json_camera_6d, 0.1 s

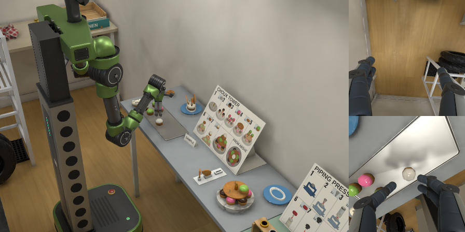R -87 -26 2493, 1 84 54, -5 54 -84, 44, tips 0 -31 145, 12 30 147, -12 30 146. L -687 -315 2994, 1 83 55, -88 27 -40, 126, tips 0 75 145, 12 -74 147, -12 -74 147. Base. Camera 1444, -1 -83 -55
{"right": {"position": [-0.087, -0.026, 2.493], "rotation": [0.999, 0.018, -0.044, -0.046, 0.543, -0.838], "gripper": 0.044, "thumb": [0.000, -0.031, 0.145], "index": [0.012, 0.030, 0.147], "middle": [-0.012, 0.030, 0.146]}, "left": {"position": [-0.687, -0.315, 2.994], "rotation": [0.479, 0.481, -0.735, -0.878, 0.269, -0.396], "gripper": 0.126, "thumb": [0.000, 0.075, 0.145], "index": [0.012, -0.074, 0.147], "middle": [-0.012, -0.074, 0.147]}, "base": [0.000, 0.000, 0.000]}

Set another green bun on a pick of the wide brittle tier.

{"right": {"position": [-0.119, -0.054, 2.546], "rotation": [0.999, -0.030, 0.029, 0.041, 0.556, -0.830], "gripper": 0.044, "thumb": [0.000, -0.031, 0.145], "index": [0.012, 0.030, 0.147], "middle": [-0.012, 0.030, 0.146]}, "left": {"position": [-0.687, -0.315, 2.994], "rotation": [0.479, 0.481, -0.734, -0.878, 0.270, -0.395], "gripper": 0.126, "thumb": [0.000, 0.075, 0.145], "index": [0.012, -0.074, 0.147], "middle": [-0.012, -0.074, 0.147]}, "base": [0.000, 0.000, 0.000]}
